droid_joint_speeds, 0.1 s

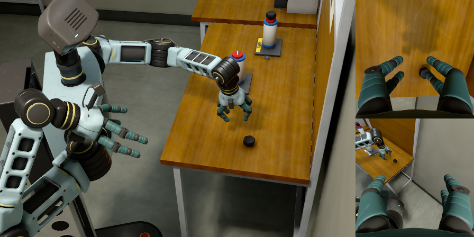R joints 99 136 -9 137 -28 91 -79, 183 -283 447, 77 15 -62, 27 -96 11, 112, tips 19 -66 131, 19 66 131, -19 66 131, -19 -66 131. L joints 67 18 -65 85 -128 105 39, 539 78 95, 20 12 -97, 94 -31 15, 46, tips 19 31 131, 19 -31 131, -19 -31 131, -19 31 131. Torso joints 699. Base. Camera 220 -1033 1156, 8 73 -68, 98 -17 -7

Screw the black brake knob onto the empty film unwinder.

[0.01, 0.00, 0.00, 0.00, 0.01, 0.01, 0.00, 0.00, 0.000, 0.000, 0.000, 0.000, 0.000, 0.000, 0.000, 0.000, 0.000, 0.000, 0.000, 0.000, 0.12, -0.56, 0.02, -1.09, 0.19, -0.26, 0.18, 0.59, 0.000, 0.000, 0.000, 0.000, 0.000, 0.000, 0.000, 0.000, 0.000, 0.000, 0.000, 0.000, 0.000, 0.000, 0.000, 0.00]
